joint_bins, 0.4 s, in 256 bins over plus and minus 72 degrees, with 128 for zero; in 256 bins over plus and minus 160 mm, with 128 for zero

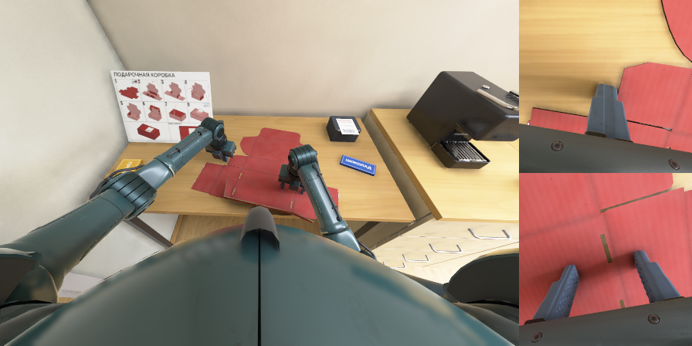R joints 18 -1 -19 93 0 -103 36, 462 -127 816, 15 -4 -99, -30 -95 0, 64. L joints 52 13 -52 53 38 -73 15, 619 150 814, 26 -2 -97, -25 -97 -5, 0. Torso joints 450. Base. Head 0 52. Camera 100 1 1371, 62 0 -79, 0 -100 0

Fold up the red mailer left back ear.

128 128 128 129 128 128 128 149 129 127 128 131 127 125 131 0 128 128 128 128 128 128
